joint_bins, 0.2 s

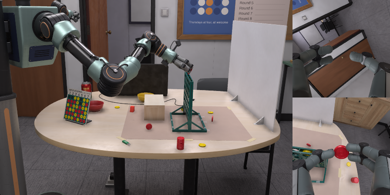R joints 11 52 115 5 -92 132, 539 -563 311, 51 -67 -55, -65 -71 26, 23, tips 0 -22 130, 12 17 130, -12 20 131. L joints 40 33 119 1 -100 -1, 603 461 488, 76 50 -42, -57 19 -80, 32, tips 0 25 130, 12 -24 131, -12 -24 131. Torso joints 698. Base. Camera -554 -1341 570, 69 67 -28, 70 -72 0

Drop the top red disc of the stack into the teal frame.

118 117 131 93 149 139 17 128 128 128 128 128 128 128 128 128 128 128 128 128 128 128 64 128 128 128 128 128 128 128 128 128 128 128 128 128
